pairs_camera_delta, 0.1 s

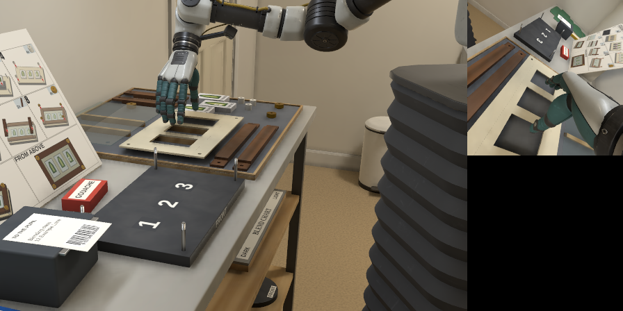R -107 -99 1292, 4 94 33, -28 33 -90, 96, tips 15 -11 123, 21 104 125, 4 105 125, -12 105 122, -28 103 103. Base. Camera 434, 3 -94 -35

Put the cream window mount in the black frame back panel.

position x=+4 y=+25 z=+5 rotation rx=+0.3 ry=+0.3 rz=+0.4 grip=-1 thumb thumb_x=+0 thumb_y=+0 thumb_z=+0 index index_x=+0 index_y=+0 index_z=+0 middle middle_x=+0 middle_y=-1 middle_z=+0 ring ring_x=+0 ring_y=+0 ring_z=+0 little little_x=+0 little_y=+0 little_z=+0 | base forward=+0 left=+0 turn_left=+0.0
